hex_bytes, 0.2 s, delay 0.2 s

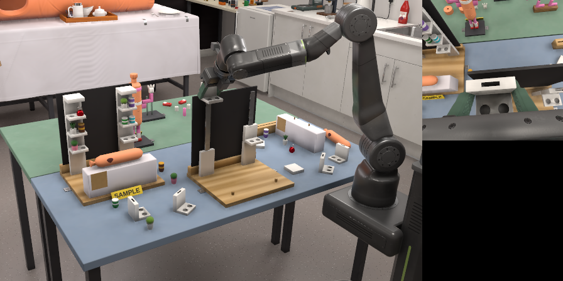R 8 516 1589, -32 80 50, 84 0 54, 57. Base. Camera 1607, 1 40 92, 100 -3 0

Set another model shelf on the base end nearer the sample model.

7E37FE81D8008008008D5800800800
